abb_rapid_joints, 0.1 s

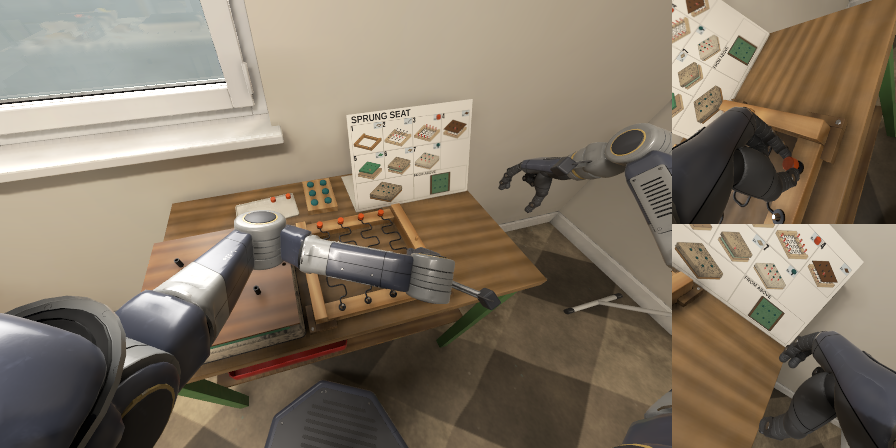R joints 48 80 -68 54 84 -68 -26, 654 -354 171, 0 0 -100, 90 43 0, 72, tips 15 3 125, 23 90 126, 6 91 126, -10 40 66, -21 39 60. L joints -5 64 -87 90 27 -86 79, 422 -135 56, 0 0 -100, -97 25 0, 5, tips 16 -32 124, 16 -59 125, 7 -45 63, -10 -43 56, -22 -42 51. Torso joints 513. Base. Head 11 50. Camera 110 13 610, 63 13 -77, 19 -98 0
T_ROB_R: MoveAbsJ [47.9,80.0,-67.5,53.5,83.5,-67.7,-25.8], vmax, fine, tool0;
T_ROB_R: g_MoveTo 72.1;
T_ROB_R: Set_thumb [15.0,3.1,124.6];
T_ROB_R: Set_index [23.5,89.8,125.7];
T_ROB_R: Set_middle [6.0,90.7,125.7];
T_ROB_R: Set_ring [-10.2,40.2,65.9];
T_ROB_R: Set_little [-21.3,39.1,59.5];
T_ROB_L: MoveAbsJ [-4.9,63.7,-86.6,90.0,27.2,-85.7,79.2], vmax, fine, tool0;
T_ROB_L: g_MoveTo 5.0;
T_ROB_L: Set_thumb [15.8,-31.9,124.3];
T_ROB_L: Set_index [15.9,-59.2,125.5];
T_ROB_L: Set_middle [6.8,-44.6,63.0];
T_ROB_L: Set_ring [-10.4,-42.7,55.8];
T_ROB_L: Set_little [-21.9,-41.9,50.6];
Set_torso [513.3];
Set_base [0.0,0.0,0.0];
Set_head [11.2,49.8];

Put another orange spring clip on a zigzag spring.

T_ROB_R: g_MoveTo 72.7;
T_ROB_R: Set_thumb [15.1,2.8,124.6];
T_ROB_R: Set_index [23.4,89.4,125.7];
T_ROB_R: Set_middle [6.0,90.9,125.8];
T_ROB_R: Set_ring [-10.3,40.4,65.3];
T_ROB_R: Set_little [-20.9,39.1,59.5];
T_ROB_L: MoveAbsJ [-5.0,63.5,-86.7,89.5,27.0,-85.4,79.2], vmax, fine, tool0;
T_ROB_L: g_MoveTo 0.0;
T_ROB_L: Set_thumb [17.2,-42.4,121.2];
T_ROB_L: Set_index [17.8,-48.0,121.7];
T_ROB_L: Set_ring [-10.6,-43.0,55.8];
T_ROB_L: Set_little [-21.5,-41.9,50.5];
